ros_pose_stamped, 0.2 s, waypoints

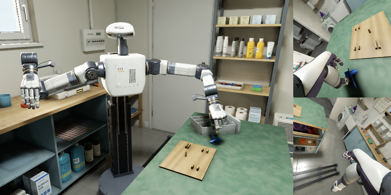R 377 -528 270, 0 0 -100, 100 0 0, 96, tips 15 -12 123, 21 106 124, 4 106 125, -13 107 122, -28 104 102. L 635 344 83, 6 8 -99, -95 30 -3, 27, tips 15 -17 124, 15 -76 126, 6 -43 74, -10 -40 66, -22 -39 59. Base. Camera 1493 -397 600, -89 35 -30, 37 93 0
right_pose: {position: {x: 0.3773, y: -0.5281, z: 0.2704}, orientation: {x: 0.707, y: 0.707, z: 0.001, w: 0.000}}
right_gripper: {position: 0.0960}
right_thumb: {thumb_x: 0.0149, thumb_y: -0.0121, thumb_z: 0.1231}
right_index: {index_x: 0.0211, index_y: 0.1057, index_z: 0.1242}
right_middle: {middle_x: 0.0039, middle_y: 0.1063, middle_z: 0.1253}
right_ring: {ring_x: -0.0125, ring_y: 0.1067, ring_z: 0.1216}
right_little: {little_x: -0.0282, little_y: 0.1044, little_z: 0.1022}
left_pose: {position: {x: 0.6350, y: 0.3442, z: 0.0831}, orientation: {x: -0.590, y: 0.806, z: 0.016, w: 0.049}}
left_gripper: {position: 0.0275}
left_thumb: {thumb_x: 0.0151, thumb_y: -0.0173, thumb_z: 0.1243}
left_index: {index_x: 0.0153, index_y: -0.0760, index_z: 0.1255}
left_middle: {middle_x: 0.0064, middle_y: -0.0435, middle_z: 0.0741}
left_ring: {ring_x: -0.0098, ring_y: -0.0405, ring_z: 0.0661}
left_little: {little_x: -0.0217, little_y: -0.0394, little_z: 0.0590}
base: {forward: 0.0000, left: 0.0000, turn_left: 0.000}

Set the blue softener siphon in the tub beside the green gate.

right_pose: {position: {x: 0.3775, y: -0.5282, z: 0.2704}, orientation: {x: 0.707, y: 0.707, z: 0.000, w: 0.000}}
left_pose: {position: {x: 0.6434, y: 0.3704, z: 0.0862}, orientation: {x: -0.589, y: 0.802, z: -0.064, w: -0.076}}
left_thumb: {thumb_x: 0.0154, thumb_y: -0.0177, thumb_z: 0.1243}
left_index: {index_x: 0.0153, index_y: -0.0761, index_z: 0.1255}
left_middle: {middle_x: 0.0064, middle_y: -0.0434, middle_z: 0.0741}
left_ring: {ring_x: -0.0099, ring_y: -0.0407, ring_z: 0.0653}
base: {forward: 0.0002, left: -0.0003, turn_left: 0.000}
